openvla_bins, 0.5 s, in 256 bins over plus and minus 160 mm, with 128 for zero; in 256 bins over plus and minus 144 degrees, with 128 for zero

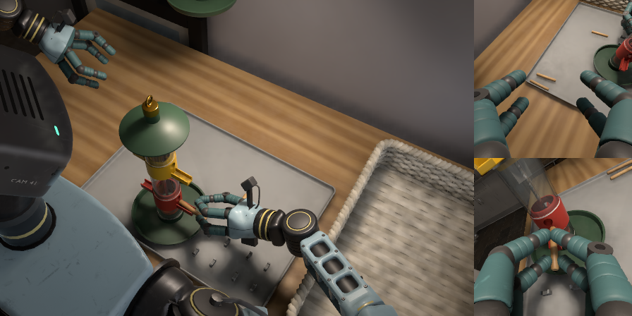R -69 105 1002, -85 -15 51, 53 -33 78, 0, tips 18 -9 130, 19 4 130, -19 13 131, -19 -9 131. L -299 -201 1074, 77 43 46, -10 80 -59, 60, tips 19 38 131, 19 -38 131, -19 -38 131, -19 38 131. Base. Camera 970, 1 -59 -81

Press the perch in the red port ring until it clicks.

128 128 127 128 128 128 61 128 119 129 128 140 129 128 137 129 128 117 130 128 128 128 128 128 128 137 128 128 128 128 128 128 128 128 128 128 128 128 128 128 128
